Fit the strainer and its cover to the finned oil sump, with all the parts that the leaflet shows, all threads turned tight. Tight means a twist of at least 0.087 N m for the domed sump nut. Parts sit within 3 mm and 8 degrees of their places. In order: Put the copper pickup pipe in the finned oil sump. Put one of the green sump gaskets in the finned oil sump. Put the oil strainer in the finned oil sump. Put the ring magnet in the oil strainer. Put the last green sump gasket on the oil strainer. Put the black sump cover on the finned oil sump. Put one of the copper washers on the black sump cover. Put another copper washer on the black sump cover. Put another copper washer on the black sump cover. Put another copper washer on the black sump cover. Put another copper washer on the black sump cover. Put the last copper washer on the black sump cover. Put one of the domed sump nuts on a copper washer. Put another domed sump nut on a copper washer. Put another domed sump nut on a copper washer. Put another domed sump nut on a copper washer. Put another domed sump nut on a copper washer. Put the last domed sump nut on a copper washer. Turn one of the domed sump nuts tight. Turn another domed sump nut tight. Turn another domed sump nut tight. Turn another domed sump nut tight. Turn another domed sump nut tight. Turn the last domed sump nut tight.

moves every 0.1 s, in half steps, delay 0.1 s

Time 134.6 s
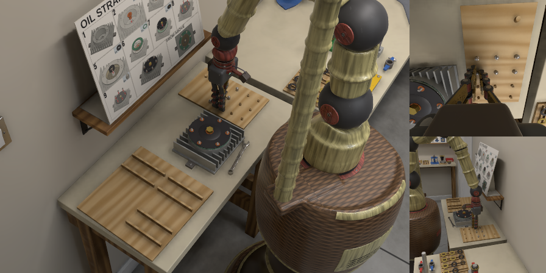C550 R518827555500600500558500581006e549664519

R502480498500496500500
R499462492500492500500
R489442475500478500500
R477434453498466500500
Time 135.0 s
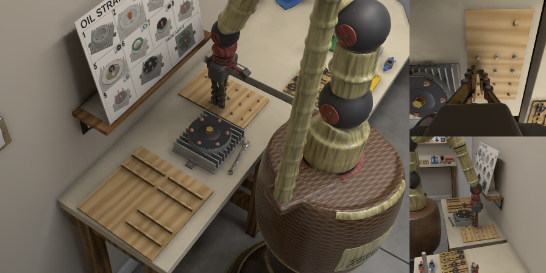C550 R518824554500600501556500583006e551661517

R464432442500456500500
R461438433498452500500
R460448429498452500500
R459462431498456500500
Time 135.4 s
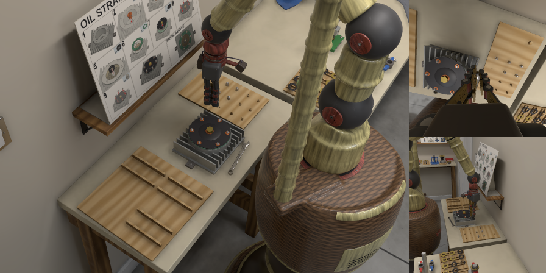C550 R511810543500600501528499596006e554652504

R470488444498466500500
R480512464498478502500
R490520481498486502500
R499516492498492502500
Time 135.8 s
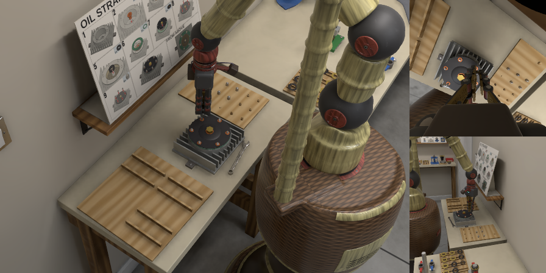C550 R503808530500600500502500600006e553651498

R502510496
R504506498
R502502498
R502500498
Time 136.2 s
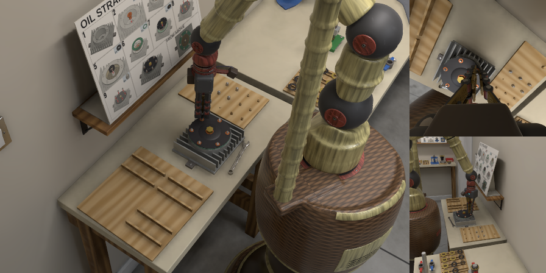C550 R503810530500600500500500600006e551652499

hold
hold
hold
R502502500
R502506500
